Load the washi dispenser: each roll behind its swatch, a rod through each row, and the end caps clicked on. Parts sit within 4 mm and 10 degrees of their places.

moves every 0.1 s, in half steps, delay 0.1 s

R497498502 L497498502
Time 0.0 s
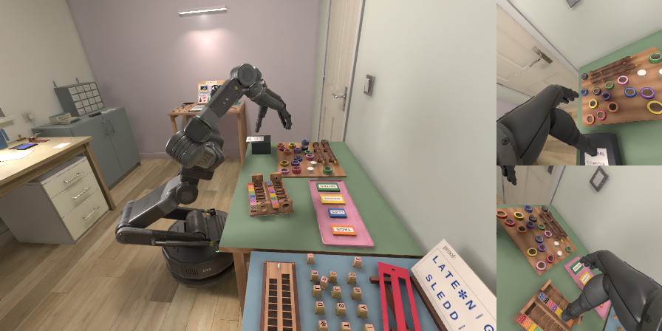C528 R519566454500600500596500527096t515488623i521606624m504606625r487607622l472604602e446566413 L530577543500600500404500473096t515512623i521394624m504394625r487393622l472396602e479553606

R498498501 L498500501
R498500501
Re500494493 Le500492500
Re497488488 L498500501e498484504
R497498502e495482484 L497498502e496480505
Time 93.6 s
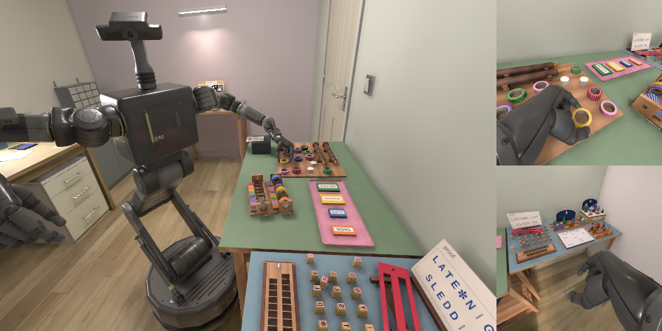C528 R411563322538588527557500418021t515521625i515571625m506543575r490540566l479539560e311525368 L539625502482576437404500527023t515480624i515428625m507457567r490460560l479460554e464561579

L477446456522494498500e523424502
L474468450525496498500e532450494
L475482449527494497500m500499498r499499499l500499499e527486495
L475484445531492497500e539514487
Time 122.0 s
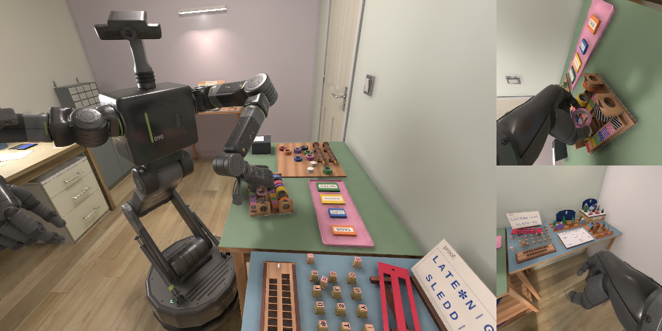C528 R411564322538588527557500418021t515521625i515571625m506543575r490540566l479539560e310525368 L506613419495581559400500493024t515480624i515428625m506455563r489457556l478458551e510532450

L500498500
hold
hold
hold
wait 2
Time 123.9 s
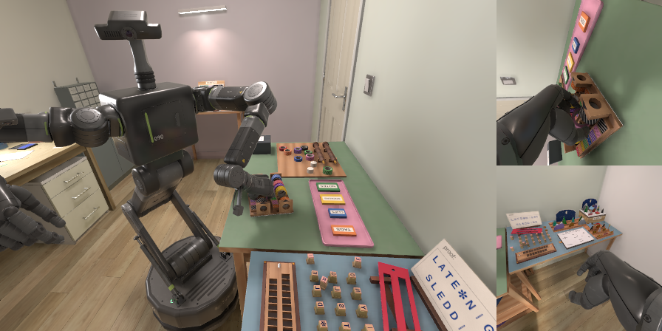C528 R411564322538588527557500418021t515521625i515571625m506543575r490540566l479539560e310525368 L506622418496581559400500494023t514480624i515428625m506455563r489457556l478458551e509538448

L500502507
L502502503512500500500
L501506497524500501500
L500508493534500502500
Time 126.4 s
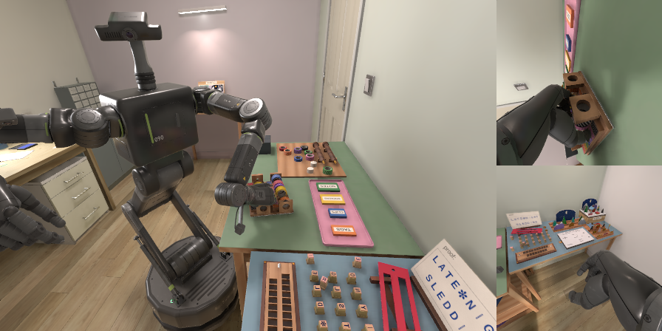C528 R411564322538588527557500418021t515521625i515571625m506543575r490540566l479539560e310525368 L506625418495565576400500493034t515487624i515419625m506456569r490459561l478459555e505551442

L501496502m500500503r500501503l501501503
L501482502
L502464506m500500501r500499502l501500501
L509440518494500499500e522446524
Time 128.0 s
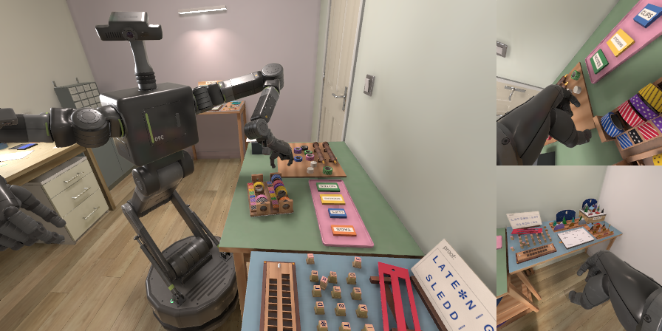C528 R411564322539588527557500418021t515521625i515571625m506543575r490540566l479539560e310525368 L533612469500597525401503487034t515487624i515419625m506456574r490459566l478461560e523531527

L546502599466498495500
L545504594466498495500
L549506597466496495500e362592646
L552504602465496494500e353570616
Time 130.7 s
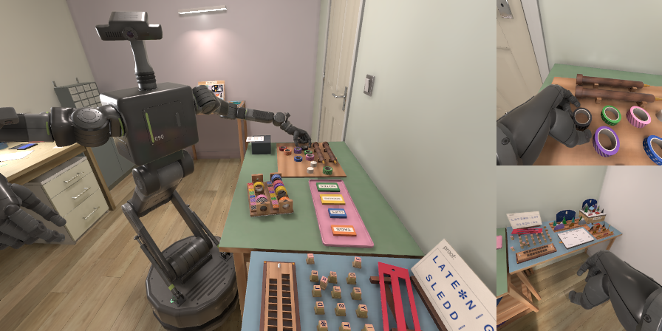C528 R411563322538588527557500418021t515521625i515571625m506543575r490540566l479539560e311525368 L574629548516575436403500476034t515487624i515419625m506456574r490459566l478461560e467576573

Lt500495500i500505500
hold
Lt500496500i500505500
Lt500496500i500505500
Li500505500
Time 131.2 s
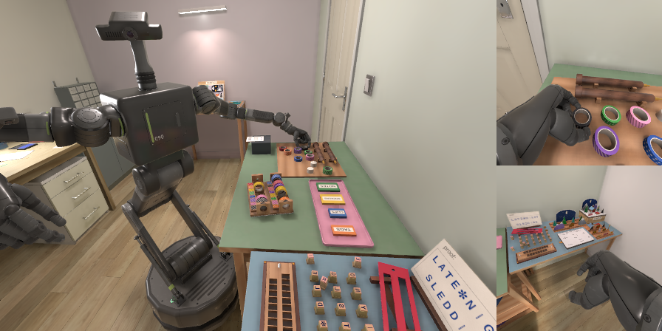C528 R411563322538588527557500418021t515521625i515571625m506543575r490540566l479539560e311525368 L574629548516575436403500476025t515482624i515425626m506456574r490459566l478461560e467576573

Lt500501500i500501500
Lt500495499i501506499m500500499r500500499l500500499
Lt501489498i502512498m500500497r500500497l501500497
Lt501484497i502516496
Lm500500497r500500497l501499497
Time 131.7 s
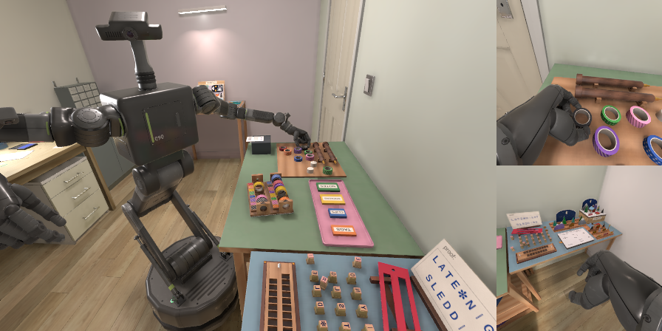C528 R411563322538588527557500418021t515521625i515571625m506543575r490540566l479539560e311525368 L574629548516575436403500476024t515481624i516428625m506456572r490459564l479461557e467576573

Lt501483497i501515497m500500497r500500497l501500497
L501496497m500500497l500500498
L501484497m500500497r499500497l500500498
L501466497m500500497r499500497l500500498
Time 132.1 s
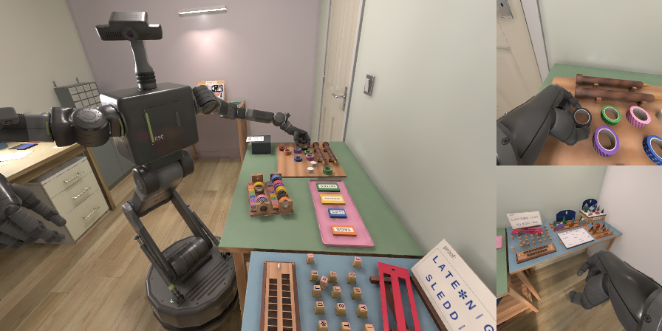C528 R411563322538588527557500418021t515521625i515571625m506543575r490540566l479539560e311525368 L574628548516575436403500476023t515480624i515427625m506456569r491460561l479461555e467576573

L495444484506500501500
L486428466513502501500t501485497i502516496m500500497r500499498l500499498
L472434437523502502500e489412528
L461456411529504505500e500420519
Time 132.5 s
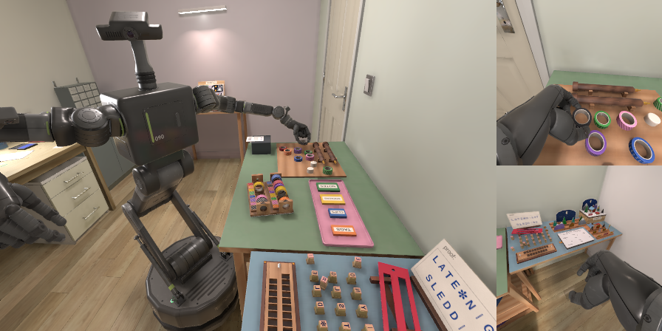C528 R411563322538588527557500418021t515521625i515571625m506543575r490540566l479539560e311525368 L572617544515579441403501476023t515480624i515427625m506456565r490459558l479460553e465567577

L454474394535506506500t501484497m500499498r500499499l500499499e508444509
L453484392538504507500e521474499
L456486396538502507500e533490493
Re498504501 L457486397538504507500r500499499l500499499e553492486
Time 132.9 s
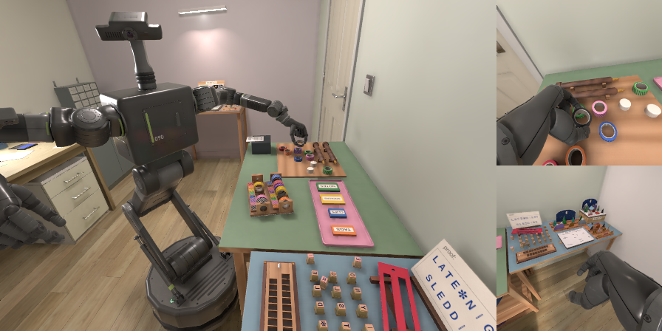C528 R411563322538588527557500418021t515521625i515571625m506543575r490540566l479539560e311525368 L562613524510592462402502480024t515480624i515428625m506455563r490458557l478459551e466556579

L459488401536504505500e571488477
L458486399538504504500
L456490400539504506500
L455490398540504508500
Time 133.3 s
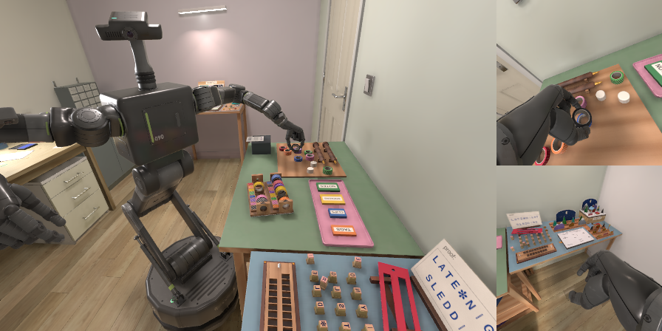C528 R411563322538588527557500418021t515521625i515571625m506543575r490540566l479539560e310526367 L553610505506599487402504483024t515480624i515428625m506455563r490457556l478458551e480553575

L455492398539504509500
L456490400538504507500
L455490398538504507500
L453492399540504508500e612456333
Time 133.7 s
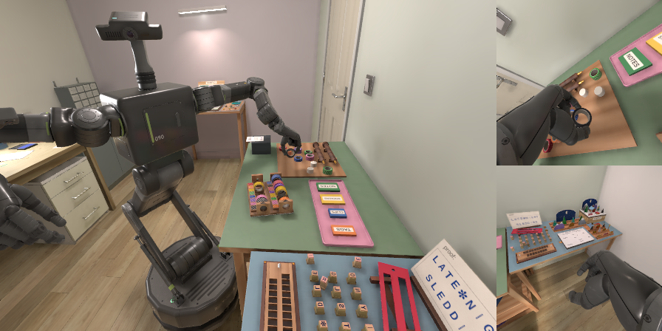C528 R411563322538588527557500418021t515521625i515571625m506543575r490540566l479539560e310526368 L543608486501599513401503486024t515480624i515428625m506455563r490457556l478458551e506544556

L454492397540504508500e593460321
L454490394540506508500e570464314
Re501496502 L452492393539506509500e543472310
L452494393538504507500e518460304
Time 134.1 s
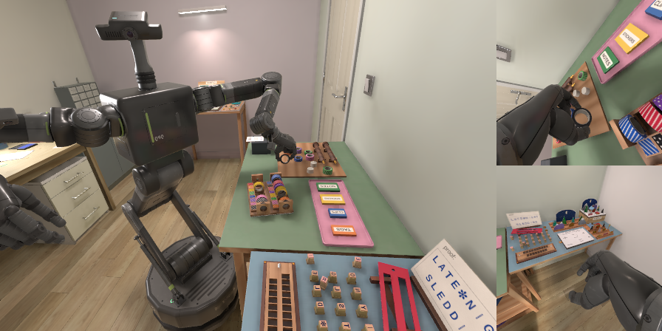C528 R411564322538588527557500418021t515521625i515571625m506543575r490540566l479539560e310525368 L532606464497590543400501490024t515480624i515428625m506455563r490457556l478458551e527535512

L459506408532504506500e496462325
L465522425527504505500e482472351
L478534457515502502500e483496402
L491534482e491508451
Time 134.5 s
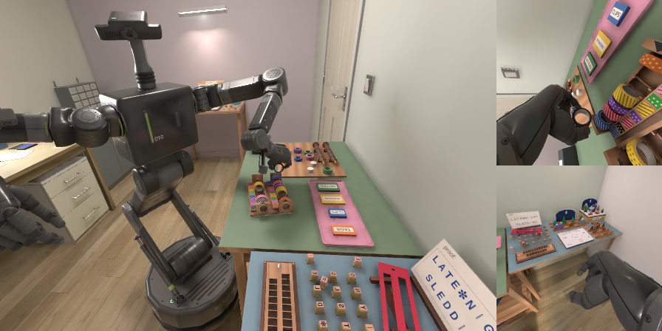C528 R411564322538588527557500418021t515521625i515571625m506543575r490540566l479539560e310524368 L525609449496580559400500492024t515480624i515428625m506455563r490457556l478458551e526530486

L500526500501500502500e500514488
hold
hold
hold
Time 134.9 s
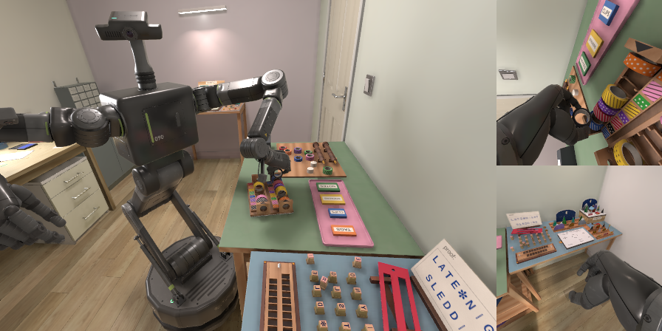C528 R411563322538588527557500418021t515521625i515571625m506543575r490540566l479539560e310525368 L525613448495580560400500492024t515480624i515428625m506455563r490457556l478458551e525532480

hold
hold
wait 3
L500500504
hold
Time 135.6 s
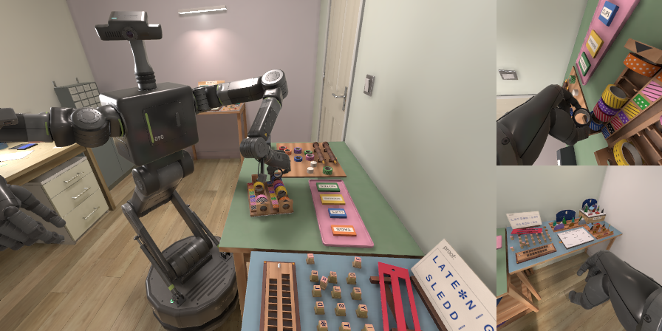C528 R411564322538588527557500418021t515521625i515571625m506543575r490540566l479539560e310525368 L525613448495580560400500492024t515480624i515428625m506455563r490457556l478458551e525532480

hold
hold
L501510502
L501520502
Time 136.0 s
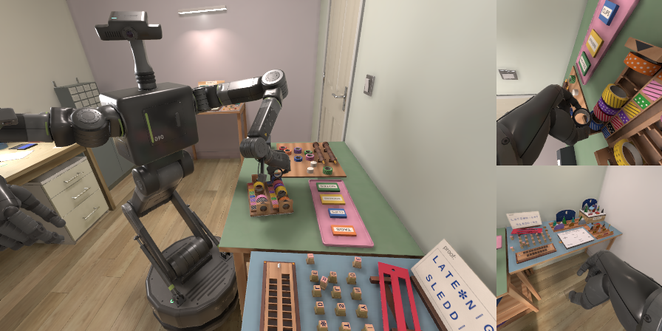C528 R411564322538588527557500418021t515521625i515571625m506543575r490540566l479539560e310525368 L525613449495580560400500492024t515480624i515428625m506455563r490457556l478458551e525532480

L501528502
L500532500
L500530500
L500528500
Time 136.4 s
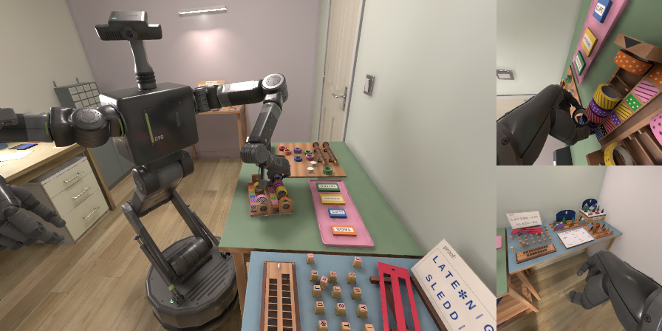C528 R411564322538588527557500418021t515521625i515571625m506543575r490540566l479539560e310525368 L525620448495580560400500492024t515480624i515428625m506455563r490457556l478458551e525537478

L500518500497500499500
L501510502
L500504504
L502502506503500501500
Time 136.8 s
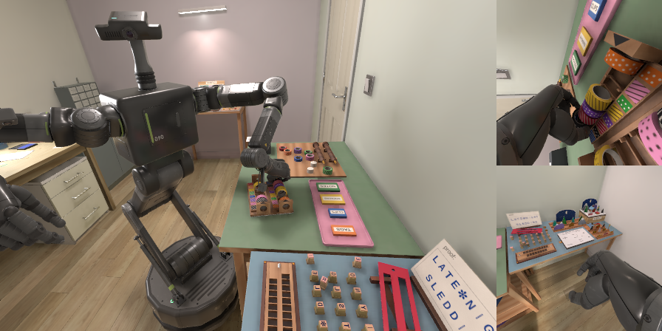C528 R411564322538588527557500418021t515521625i515572625m506543575r490540566l479539560e310525368 L525623448495580560400500492024t515480624i515428625m506455563r490457556l478458551e525538478

L501502502513500501500
L501506497523500502500
L501508494530500502500
L501508494533500503500
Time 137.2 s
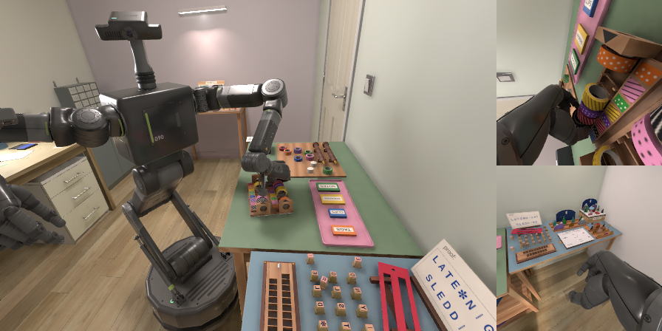C528 R411564322538588527557500418021t515521625i515571625m506543575r490540566l479539560e310525368 L524623448495573568400500492024t515480624i515428625m506455563r490457556l478458551e524540475

L501506494522500501500e484512460
L501506497
L501506502497500499500
L500508504496500500500
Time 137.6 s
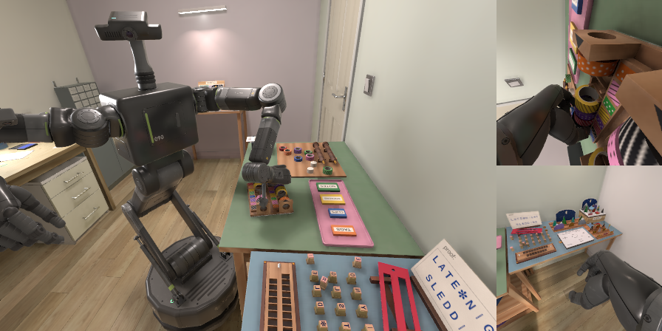C528 R411564322538588527557500418021t515521625i515571625m506543575r490540566l479539560e310525368 L525624447494564576400500492024t515480624i515428625m506455563r490457556l478458551e522543467

hold
hold
L500500500
hold
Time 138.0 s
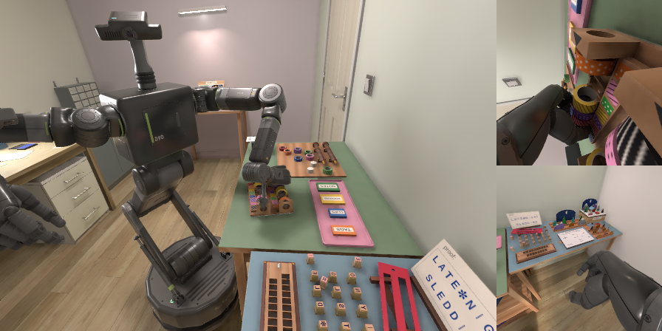C528 R411564322538588527557500418021t515521625i515571625m506543575r490540566l479539560e310525368 L525625448494566575400500492024t515480624i515428625m506455563r490457556l478458551e522543467

hold
L501500502t501492499i501508499
Lt501500500i500501500
Lt500501500i500499500
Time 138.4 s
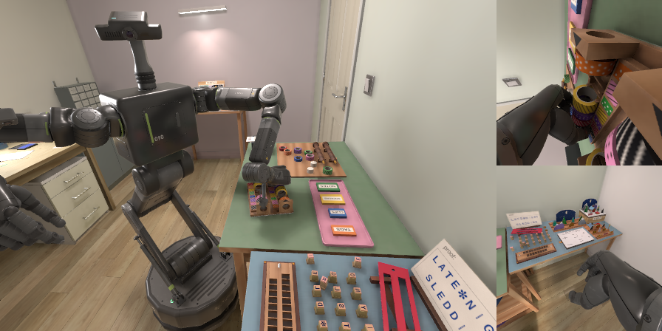C528 R411564322538588527557500418021t515521625i515571625m506543575r490540566l479539560e310525368 L525625448494566575400500492024t515481624i514427625m506455563r490457556l478458551e522543467

Lt500502500i500499500
Lt500502500i500498500
Lt500502500i500498500
Lt500505500i500494500m500501504r500500503l501502503
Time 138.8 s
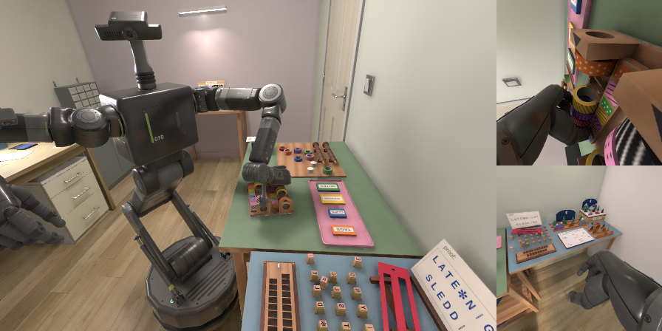C528 R411564322538588527557500418021t515521625i515571625m506543575r490540566l479539560e310525368 L525625448494566575400500492028t515483624i514425625m506455563r490457556l478458551e522543467

Lt500504500m500502507r500501504l500501503
Li501496500m500501509r500503504l501502506
Li501499500r500502505l500501504
Lm500499504r500500504l500500503
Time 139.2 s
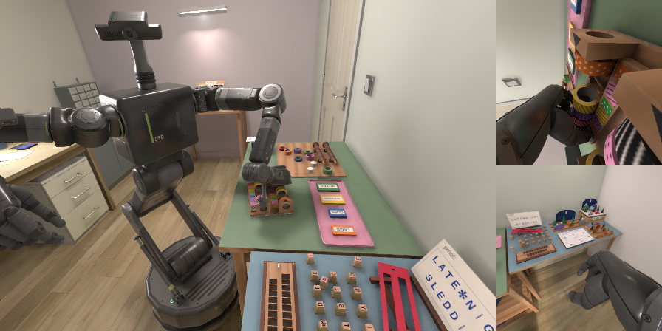C528 R411564322538588527557500418021t515521625i515571625m506543575r490540566l479539560e310525368 L525625448494566575400500492034t514487624i515419625m506457571r490460560l478460555e522543467

Lr500500504l500500502
L501490502m500500502
L501476502r500500502
L504454510496500500500l500500501
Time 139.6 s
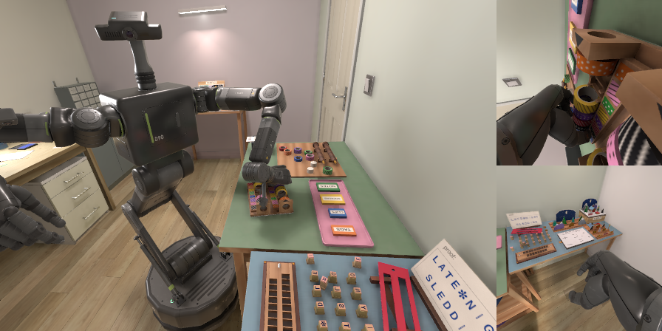C528 R411564322538588527557500418021t515521625i515571625m506543575r490540566l479539560e310525368 L525623448494566575400500492034t514487624i515420625m506457574r490460565l478460558e522542468

L508432524490502499500
L519430545481502500500e521436582
L529448569471502499500l501501501e524444620
L534472585465502501500e520458648
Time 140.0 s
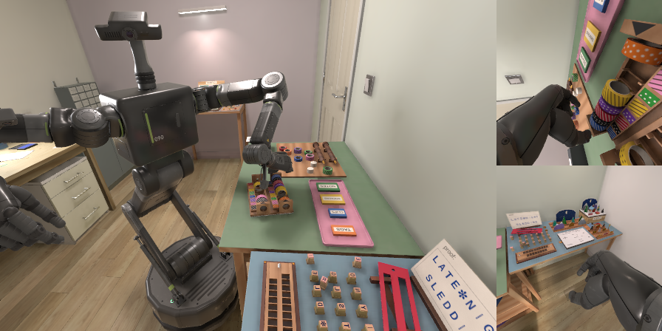C528 R411564322538588527557500418021t515521625i515572625m506543575r490540566l479539560e310525368 L527613453495572569400499493034t514487624i515420625m506457574r490460566l478460559e525534477

Re500500500 L534488587461502501500e509478660
L532498584461504501500
L531500582462504500500e479522676
L531500580462504500500e459548686
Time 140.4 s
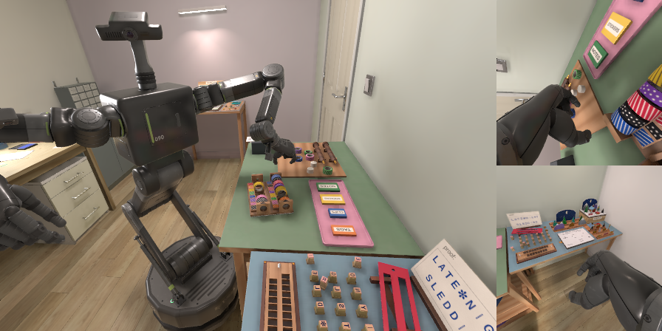C528 R411564322538588527557500418021t515521625i515571625m506543575r490540566l479539560e310525368 L534611470496588547400497496034t514487624i515420625m506457574r490460566l479461560e527528509

L531500580461502501500e430566689
L532500581462502500500e406572677
L532500581462504500500
L533500583462504500500
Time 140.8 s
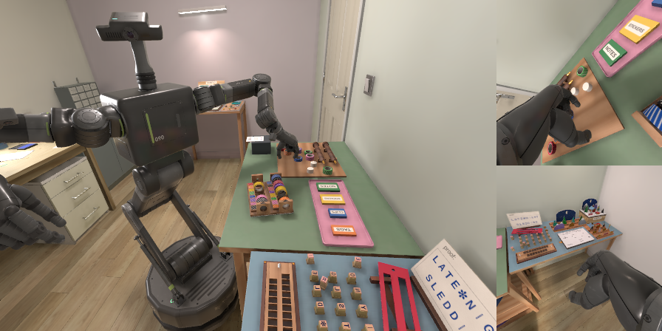C528 R411563322539588527557500418021t515521625i515571625m506543575r490540566l479539560e310525368 L541611487496598518400496500034t514487624i515420625m506457574r490460566l479461560e508543554

L532502581462502500500
L531502580462502500500
L533504579461502501500
L533504579461504501500
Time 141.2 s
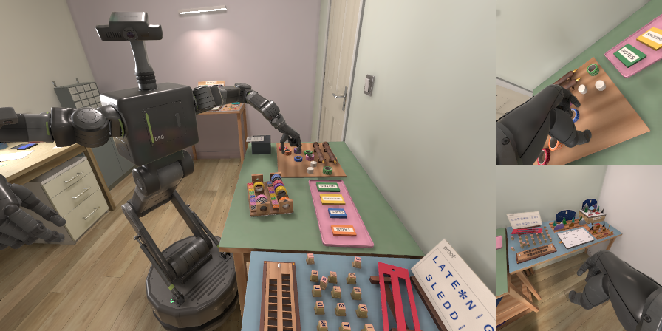C528 R411563322539588527557500418021t515521625i515571625m506543575r490540566l479539560e310525368 L547612502496600492400496503034t514487624i515420625m506457574r490460566l479461560e483554573

L533504579461504501500e404530535
L533504579462504500500e422524523
L534504580462502500500e442520513
L535502582461502498500e457522506
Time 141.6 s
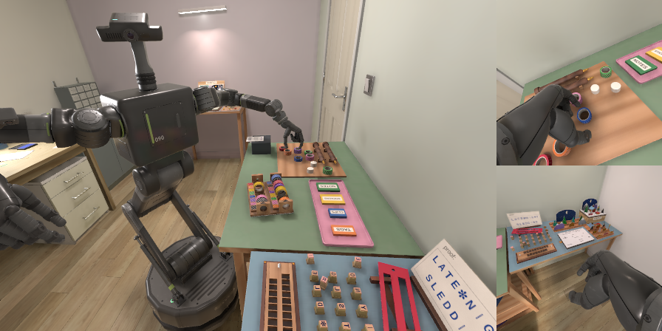C528 R411563322538588527557500418021t515521625i515571625m506543575r490540566l479539560e311525368 L553613515494595468400496507034t514487624i515420625m506457574r490460566l479461560e469558578

L535504582461502498500e471534499
L535514582462504500500e485552491
L535524577465504501500e503564482
L527540561471504499500e511566476
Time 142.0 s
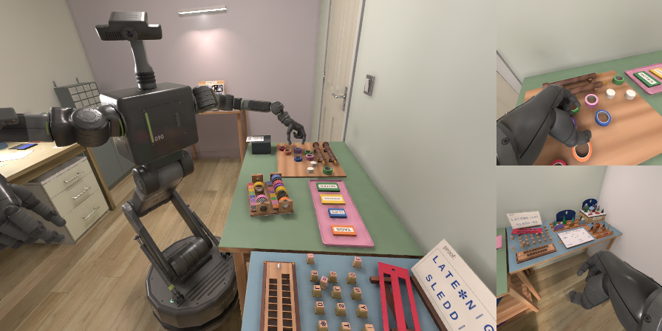C528 R411563322538588527557500418021t515521625i515571625m506543575r490540566l479539560e311525368 L560615534494581442400499509034t514487624i515420625m506457574r490460566l479461560e464568577

L516552537481502500500e515562474
L509556518490502499500
L503546505
L500530500
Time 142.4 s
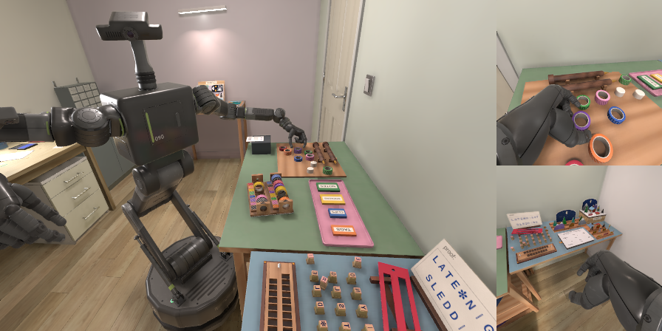C528 R411563322538588527557500418021t515521625i515571625m506543575r490540566l479539560e311525368 L563624539493575434401500511034t514487624i515420625m506457574r490460566l479461560e466577573

L499514498
hold
hold
hold
hold
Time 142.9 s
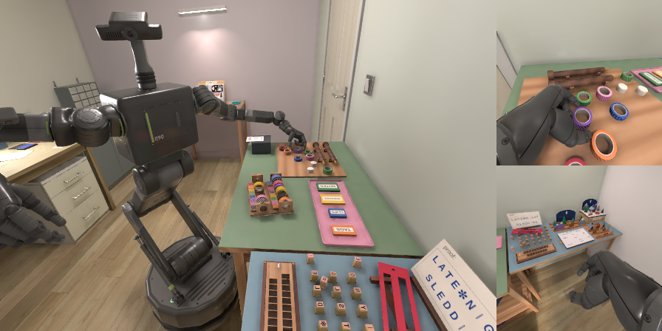C528 R411563322538588527557500418021t515521625i515571625m506543575r490540566l479539560e311525368 L563627539493575435401500511034t514487624i515420625m506457574r490460566l479461560e466579572

hold
L502498496
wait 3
Lt501495500i500505500
hold
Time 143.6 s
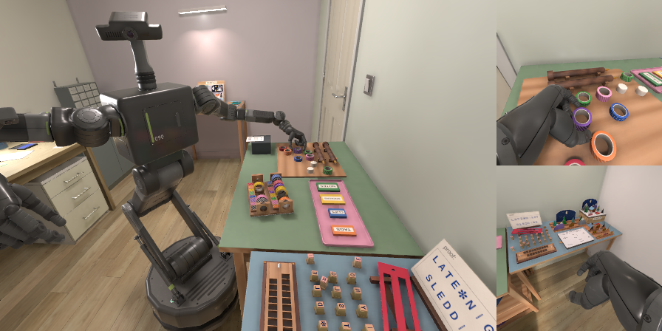C528 R411563322538588527557500418021t515521625i515571625m506543575r490540566l479539560e311525368 L563627538493575435401500511034t515487624i515420625m506457574r490460566l479461560e466579572

Li500505500
Lt500496500i500505500
Lt500496500i500505500
Lt500496500i500505500
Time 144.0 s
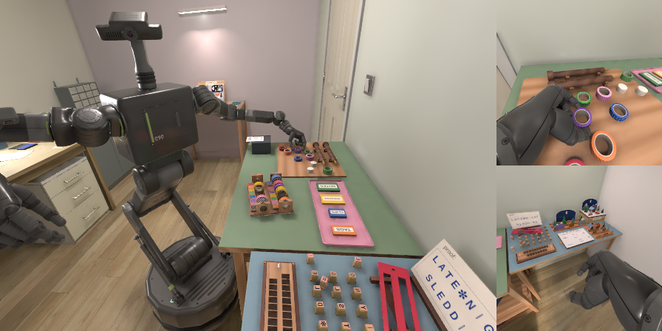C528 R411563322538588527557500418021t515521625i515571625m506543575r490540566l479539560e311525368 L563627538493575435401500511026t515482624i515426625m506457574r490460566l479461560e466579572

hold
Lt500491498i501509498m500500497r500500498l500499498
Lt501485497i502515497r500500497l501500497
Lt501485497m500500497l501500497
Lt501483497i501516496m500500497r500500497l501500497
Li501516496m500500497r500500497
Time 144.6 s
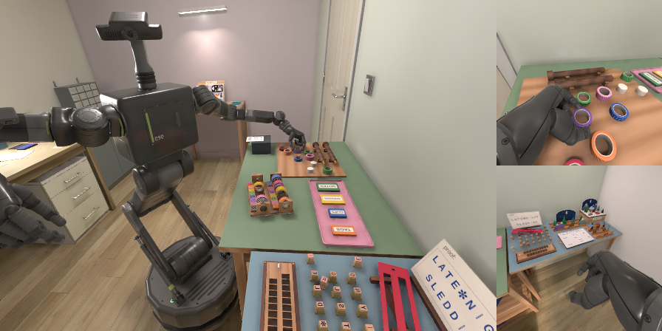C528 R411563322538588527557500418021t515521625i515571625m506543575r490540566l479539560e311525368 L563627538493575435401500511023t515481624i515428625m506457571r490460562l479461556e466579572

L501490497m500500497l500500498
L501474497m500500497r500500497l500500498
L496452490503498501500
L488432474507498500500m500500497r500499497l500499498
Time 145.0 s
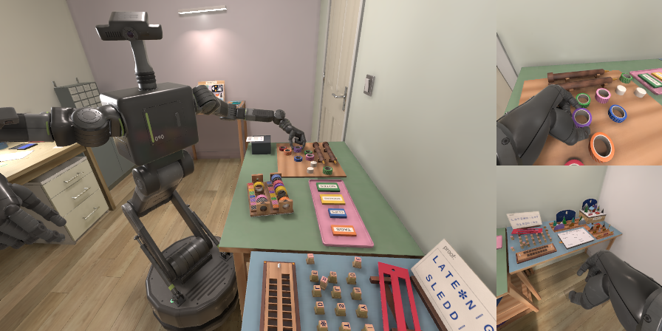C528 R411563322538588527557500418021t515521625i515571625m506543575r490540566l479539560e311525368 L563624538493575435401500510023t515481624i515428625m506457567r491460560l479461554e466578572

L477432448517498501500
L464448421526498500500e479432527
L456470400532498499500m500499498r499499499l500499499e492428521
L450482390533498500500e509434514
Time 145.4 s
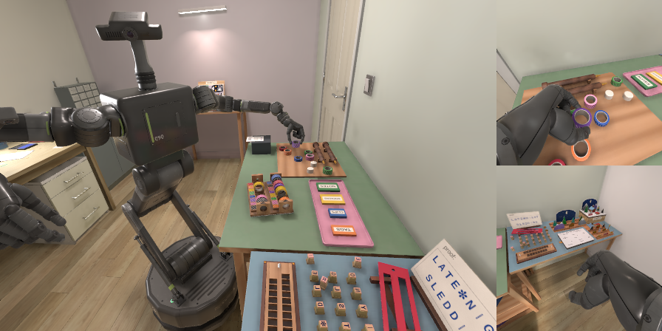C528 R411563322538588527557500418021t515521625i515571625m506543575r490540566l479539560e311525368 L557613527494584446400499508023t515481624i514428625m506456565r491459557l479460552e462567578

L449488388533498500500e524458504
L449490388535496499500m500499499r500499499l500499499e547476492
L452490391535496499500e569486482
L452490393536496501500e598478469
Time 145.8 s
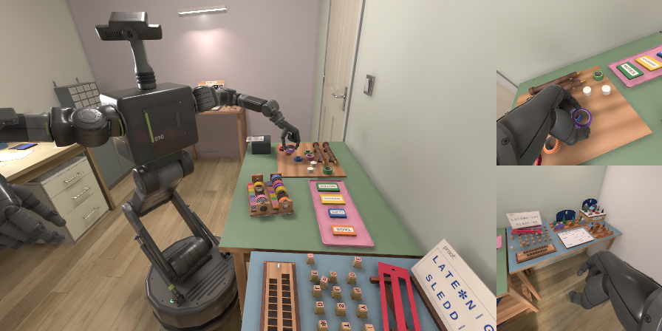C528 R411563322538588527557500418021t515521625i515571625m506543575r490540566l479539560e311525368 L546611506496594468400497506024t515481624i514428625m506455563r490458556l478458551e467557579

L452490393538496500500e627464451
L453490392538496500500e655446419
L453492392538496500500
L453492395537496498500
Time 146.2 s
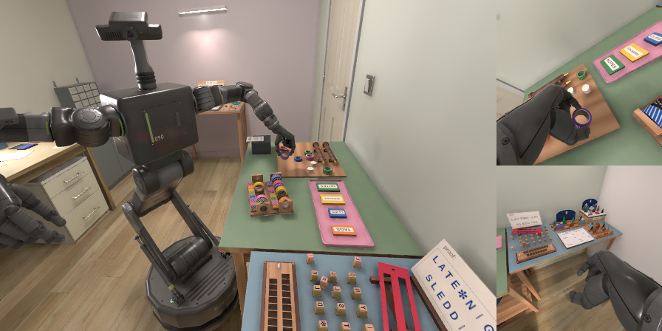C528 R411563322538588527557500418021t515521625i515571625m506543575r490540566l479539560e311525368 L536609485496600493400496503024t515481624i514428625m506455563r490458556l478458551e491550569

L451492396537496498500
L452492398536496501500
L453492395536496501500e588456286
L453492392538496500500e557468280
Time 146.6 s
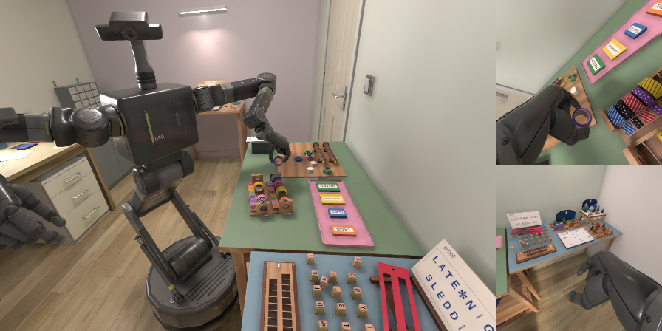C528 R411563322538588527557500418021t515521625i515571625m506543575r490540566l479539560e310525368 L525608463497598521400497499024t515481624i514428625m506455563r490458556l478458551e525536525

L451494392538496500500e525470281
L448496391536498501500e494460288
Re500502500 L449492393535498499500e464446296
L450492394535498499500e438448305
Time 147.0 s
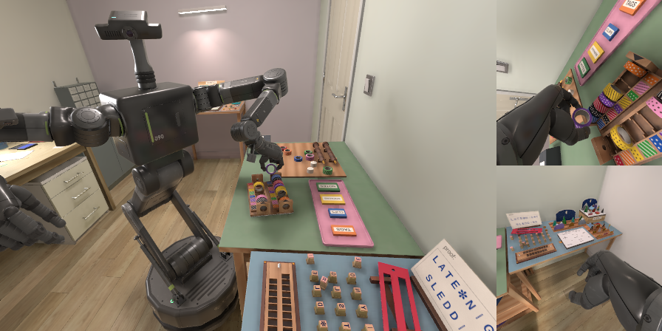C528 R411563322538588527557500418021t515521625i515572625m506543575r490540566l479539560e310524368 L515606442497589545400499495024t515481624i514428625m506455563r490458556l478458551e525528481

L452502401533496500500e431482333
L459512412526498500500e438514371
L469532439520498502500e451536408
L485538469510500501500e472534449
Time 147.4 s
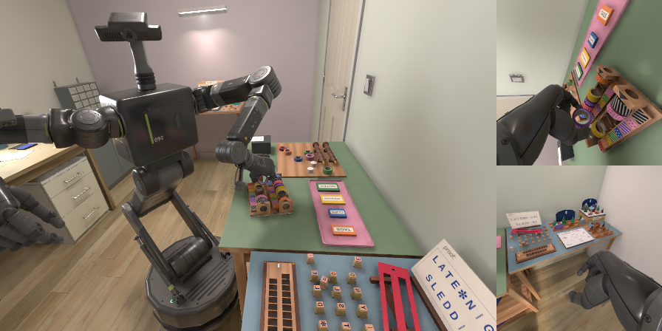C528 R411564322538588527557500418021t515521625i515572625m506543575r490540566l479539560e310525368 L506609425495578562400500493024t515481624i514428625m506455563r490458556l478458551e513529454

L496530490e489524479
L499522503
Lt500483497r500499500
hold
